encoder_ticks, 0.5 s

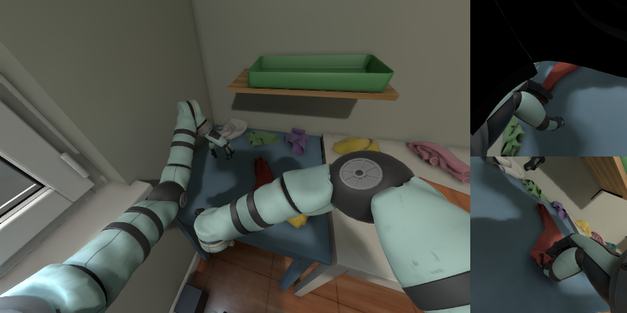R joints 117 0 -109 89 -149 105 -63, 459 111 753, 19 2 -98, 88 -45 16, 3, tips 15 35 100, 18 50 103, 4 52 102. L joints 69 20 22 61 150 163 27, 624 238 843, 0 0 -100, 0 100 0, 40, tips 13 -13 104, 18 -65 105, 4 -66 105. Torso joints 146. Base. Head 17 29. Camera 218 29 1260, 68 26 -68, 29 -96 -8
3380,2050,811,3058,348,3242,1333,3,15,35,100,18,50,103,4,52,102,2838,2279,2296,2744,3749,3898,2354,40,13,-13,104,18,-65,105,4,-66,105,146,0,0,2048,2244,2374

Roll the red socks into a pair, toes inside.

3379,2049,811,3056,348,3241,1332,36,12,14,105,18,63,105,3,63,105,2839,2278,2298,2742,3749,3895,2354,40,13,-13,104,18,-64,105,4,-66,105,146,0,0,2048,2243,2374
